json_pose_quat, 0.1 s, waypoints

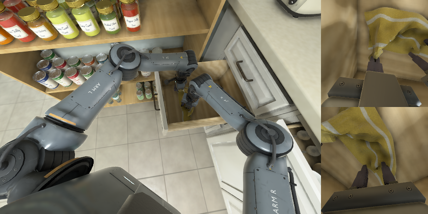R 540 24 487, 0 4 -100, 19 -98 -4, 40. L 607 141 516, 3 7 -100, -79 -61 -7, 3. Base. Head 31 69. Camera 208 29 1185, 31 19 -93, 52 -85 0
{"right": {"position": [0.540, 0.024, 0.487], "rotation": [0.020, -0.995, -0.097, -0.003], "gripper": 0.040}, "left": {"position": [0.607, 0.141, 0.516], "rotation": [0.039, -0.898, 0.438, 0.003], "gripper": 0.003}, "base": [0.000, 0.000, 0.000], "head": [0.548, 1.201]}

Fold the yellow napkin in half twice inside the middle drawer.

{"right": {"position": [0.540, 0.024, 0.473], "rotation": [0.020, -0.995, -0.097, -0.004]}, "left": {"gripper": 0.005}}
